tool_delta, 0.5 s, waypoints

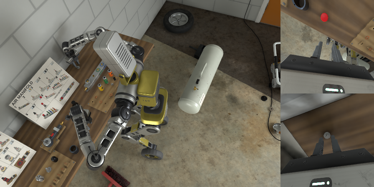R -682 1390 1112, 0 100 0, 52 0 86, 25. L -476 1277 532, 0 100 0, 20 0 98, 32. Base. Camera 2234, -10 86 50, 99 12 0

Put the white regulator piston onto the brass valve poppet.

R500500523500500500500 L500500500 B500500500
